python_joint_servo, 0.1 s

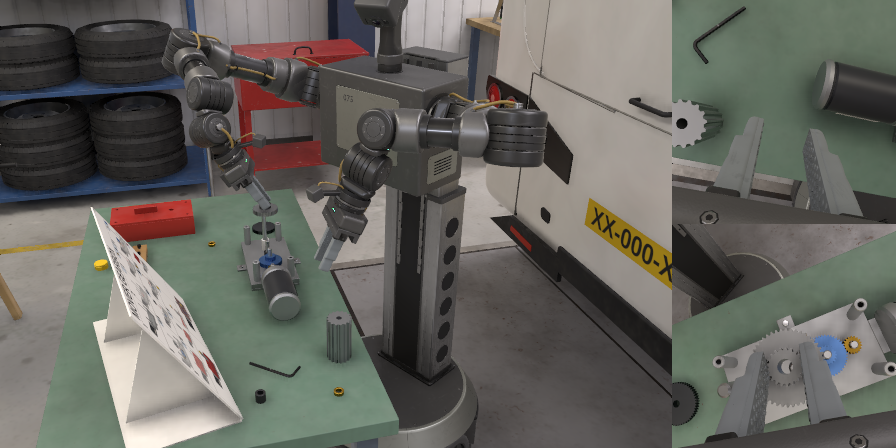R joints 113 19 -110 102 -51 44 -135, 439 -42 1012, -41 34 -85, 64 77 0, 24. L joints 114 49 -104 125 -67 -3 -44, 523 253 1006, 37 -21 -91, -50 -87 0, 31. Torso joints 690. Base. Camera 1261 1070 1633, -62 -65 -45, -72 69 -1
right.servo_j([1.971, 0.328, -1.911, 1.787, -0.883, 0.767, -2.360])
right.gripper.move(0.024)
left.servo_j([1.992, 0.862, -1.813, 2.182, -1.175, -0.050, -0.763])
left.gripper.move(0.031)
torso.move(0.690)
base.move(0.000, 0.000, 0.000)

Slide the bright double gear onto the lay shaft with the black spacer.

right.servo_j([1.903, 0.320, -1.944, 1.788, -0.860, 0.694, -2.387])
right.gripper.move(0.000)
